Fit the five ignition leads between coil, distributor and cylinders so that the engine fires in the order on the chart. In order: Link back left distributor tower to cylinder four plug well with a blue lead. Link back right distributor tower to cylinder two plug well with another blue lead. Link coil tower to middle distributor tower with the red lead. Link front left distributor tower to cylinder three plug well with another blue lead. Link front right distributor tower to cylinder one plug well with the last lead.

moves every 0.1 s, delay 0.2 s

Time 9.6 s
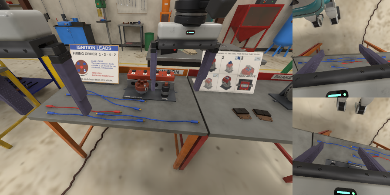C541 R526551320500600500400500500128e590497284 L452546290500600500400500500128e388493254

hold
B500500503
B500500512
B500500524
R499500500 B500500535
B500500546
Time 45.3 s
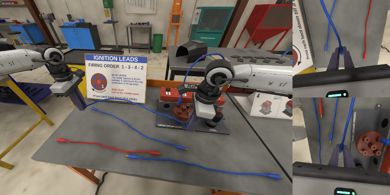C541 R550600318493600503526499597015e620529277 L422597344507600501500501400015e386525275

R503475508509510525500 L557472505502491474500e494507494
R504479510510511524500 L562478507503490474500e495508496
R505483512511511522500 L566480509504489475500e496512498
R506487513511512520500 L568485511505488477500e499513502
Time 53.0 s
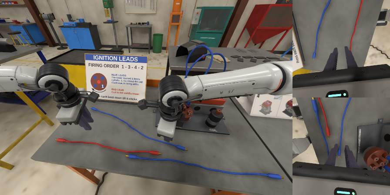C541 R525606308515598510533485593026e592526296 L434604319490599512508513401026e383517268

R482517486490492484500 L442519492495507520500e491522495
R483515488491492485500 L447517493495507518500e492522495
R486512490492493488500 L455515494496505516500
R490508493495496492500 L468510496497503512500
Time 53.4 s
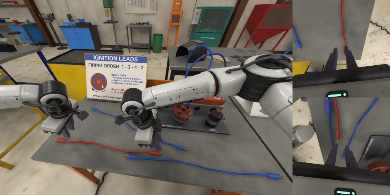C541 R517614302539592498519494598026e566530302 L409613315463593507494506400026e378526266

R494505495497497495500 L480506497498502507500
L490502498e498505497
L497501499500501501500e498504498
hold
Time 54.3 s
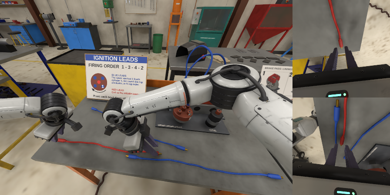C541 R513617299549587494512500599026e551536301 L396617313451587506488500401026e376531264

R499513501500500499500 L501513500
R499515501 L501515500500499500500
R499514501 L500514500
R500512500 L500512500e501509502
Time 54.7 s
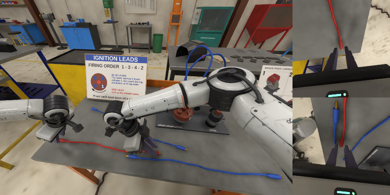C541 R513621300550586494512500599023e550538301 L397621313451587506488500401026e377532265

R500508500 L500508499e499510499
R500504500 L500504500e499507499
hold
hold
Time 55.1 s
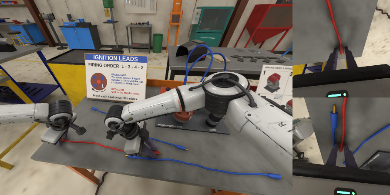C541 R513625300550586494512500599023e549540301 L397625313450587505489500401026e378535266

hold
R500501500500500500477 L500501500500500500474
hold
hold
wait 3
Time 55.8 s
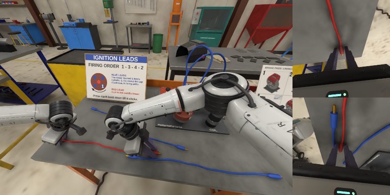C541 R513626300550586494512500599023e549541301 L397626313450586506489500401026e377536267

hold
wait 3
R500497500500500503500 L500496500500500497500
R501490500501500507500 L502489500499500493500
R503479500502501513500 L505479500499500487500
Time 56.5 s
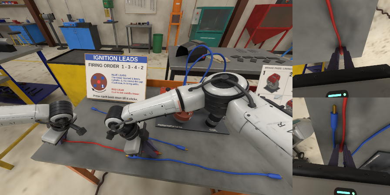C541 R513626300550586494512500599015e549541301 L397626313450586506489500401014e377536267

R505471500502502518500 L509470499498499482500
R509464501503503522500 L517463499497497478500
R514460501504504525500 L526460500497495475500
R521461502504507525500 L537461500498494474500
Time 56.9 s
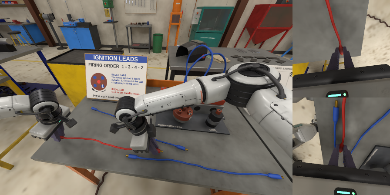C541 R514617300533594496513499599015e564534302 L399617313467594504489501401014e372534256

R527463503504508524500 L547463501499492475500
R532468505505509523500 L555467503500490477500
R536472507505511521500 L562471505501490478500e502492504
R539476509505511518500 L565476506501490479500
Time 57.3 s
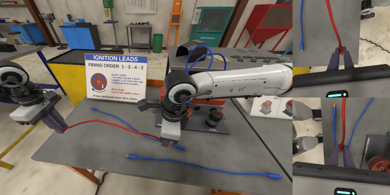C541 R523600301495600502522499598015e601528292 L415600313505600501499501400014e370532250

R540480511506511516500 L566479507502489481500
R541483512506512515500 L567483508503488482500
R542485512507512515500 L568485509503488483500
R541487513507511514500 L568487511504488484500e511494520
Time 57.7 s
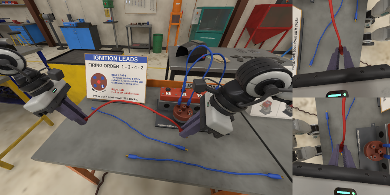C541 R539589305467593515538499592015e630533265 L443588316535594506516501401014e372530254

R541488514507511512500 L568489512505489485500e514491523
R541490516508512511500 L567490513506489486500e517492526
R541492516508512511500 L566492514506488487500e523492531
R542493516508512510500 L566494514506488487500e529491534
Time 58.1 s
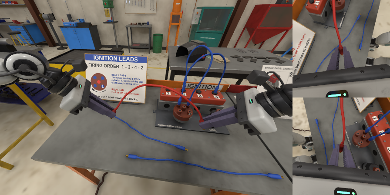C541 R558583311452582531554500584015e641538235 L473582321553583519533500406014e377527263

R542494517508511509500 L566495515506489488500
R541496517508510508500 L566496515507490489500
R541496518508509508500 L566496515507491489500
R541497518508508508500 L565496515507492489500
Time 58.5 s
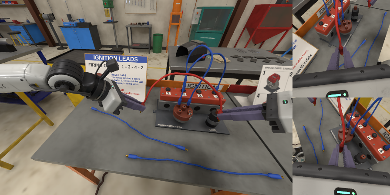C541 R576579318447569549568500573015e641540216 L502579328562570536549500413014e390522279

R539498518508507507500e498508490 L561497516507494490500e549526531
R531501517507505505500 L553500516506495492500e544524523
R520504516505503503500 L544504515505496494500e540524517
R505508517503502502500 L534508515503498496500e530519511
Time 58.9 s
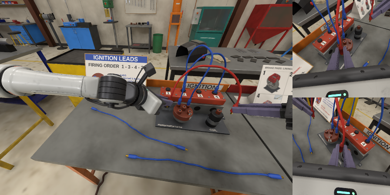C541 R594578326446556563576500565015e640542209 L530577334566557549559500419014e411529295

R494512518 L526513515502499498500
R489515518 L520516515
R488514517500501500500 L517514514
R490510512 L511511510
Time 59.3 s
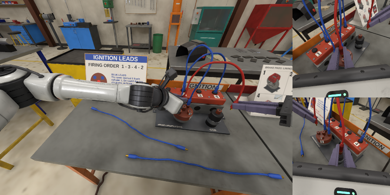C541 R598580333446550568578500563015e640542213 L545580340568551553562499422014e426537301

R494506507 L507507506
hold
R499501500
hold
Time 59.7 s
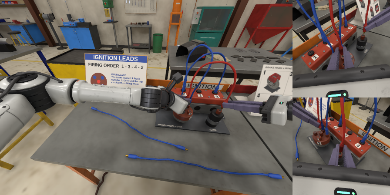C541 R594586339447550568579500562015e641541220 L552585345568550554562500422014e432541302

hold
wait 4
R500501501 L500502500501500499500
R500502501501499501500 L500503500
R500504500 L500504499501501498500
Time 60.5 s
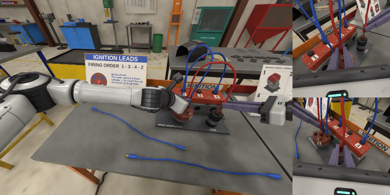C541 R593586339447550568579500562015e641541220 L552585345567550554562500422014e432541302

R501505500501500501500 L500505499
R501506501 L500506499
R501507501 L500507500
R500509500 L500510500e500507499
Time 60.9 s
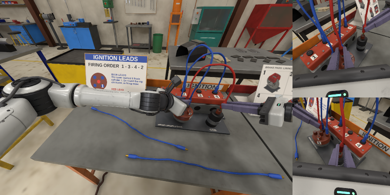C541 R593588339445549568578500562015e641541220 L552587345569548554562500421014e431545302

R500511499 L500511500e500508499
R500515500 L500516500e501510499
R500519500 L500519501e502511499
R501519500 L500520501e501509499
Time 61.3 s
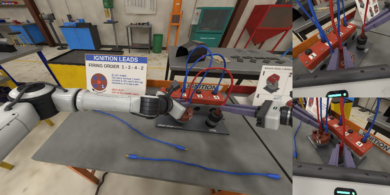C541 R594591340445548569578500562015e641542221 L552591345569547554561500421014e431548302

R501520500 L500521501e501507499
L500518501e502503500
Le504499501
hold
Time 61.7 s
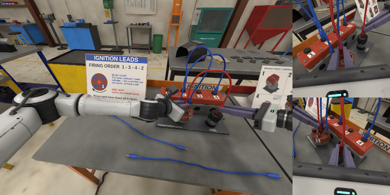C540 R594594341445545570578499562015e642542223 L552593346570545555561501421014e431552302

hold
R501510500 L500510501497499503500
R501503500496499498512 L500503501497499503512
R501502500 L500502501
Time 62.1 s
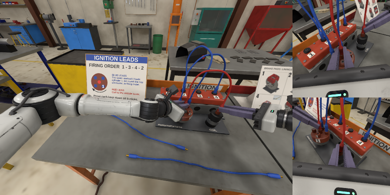C540 R594593341445545570579499562015e642542223 L552593346571544555561501421014e431552302

hold
L500499500
R500501500
L500500500
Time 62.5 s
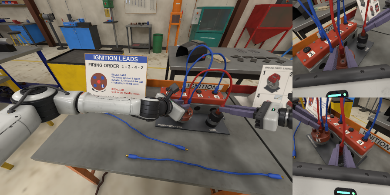C541 R594593340445548568578500563016e641541222 L552593345569547555562500422026e431550301

R500500500
hold
hold
hold
R502498497 L497498497
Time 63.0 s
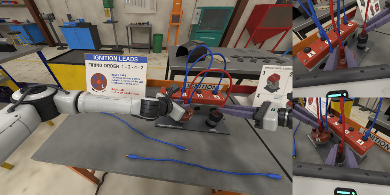C541 R594593340445549568578500563027e641541222 L552593345569548555562500422026e431550301

R506495493 L492495494
R511490486 L486490490e486489499
R514487480500500499500 L480488485500501501500e482484498
R515488476498498496500 L476489481498502505500e480477497
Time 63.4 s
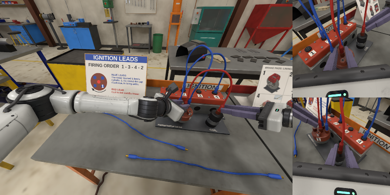C541 R595592338445549568578500563027e641541220 L550592344569548555562500422026e429549301

R516491473495496492500 L474492479497504510500
R514499472492494487500 L472499478496506515500
R513507471490492483500 L471506476495508520500
R512511471488491480500 L471511476493509523500
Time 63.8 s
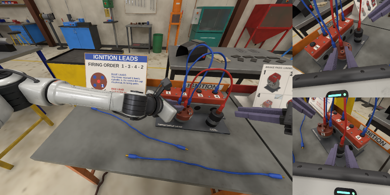C541 R603586326448557564575496565027e640541209 L539586335566556550558504419026e421538299

R513513470487491478500 L470513475493509525500
R514513469487491478500 L469513475493509526500e512462494
R514512469487490478500e502497505 L468513475493510526500
R514514470487490477500e502501508 L468514475492510526500
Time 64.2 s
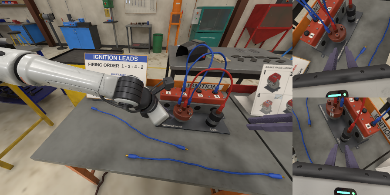C541 R608591313462581546563486576027e639539207 L525591324548580537544514411026e420520296

R514516472487490478500 L469516476492510526500
R514519473487490478500 L470519478493510525500
R514521473487491478500 L471521478493509525500
R513523474487491478500 L471522479493509526500
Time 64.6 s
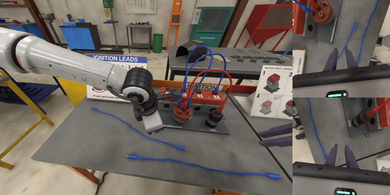C541 R615598300488596525546483587027e640539209 L512598313518596522524517404026e427511295

R514523475487491478500 L472523480493510525500
R514523475487491478500 L472524481493509525500
R513521475487491478500 L472522482494509524500
R512518478489491480500 L475519484494508522500
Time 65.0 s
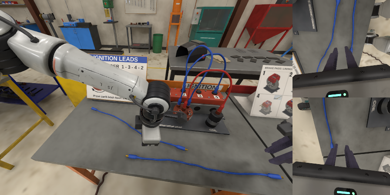C541 R621607290515598509530487595027e641538215 L500607305488599512506513401026e439511297

R510515482491493484500 L479515486495507519500
R507511487493495489500 L485511490497505513500
R504507492495497493500 L491506494498503508500
R502503496 L496503497
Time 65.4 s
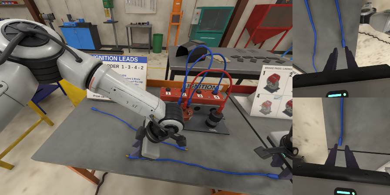C541 R626615280544590497515496599027e641539224 L490615297457590506491503400026e454517299

R501501499499500499500 L499501499500500501500
R500500500
hold
L500501501
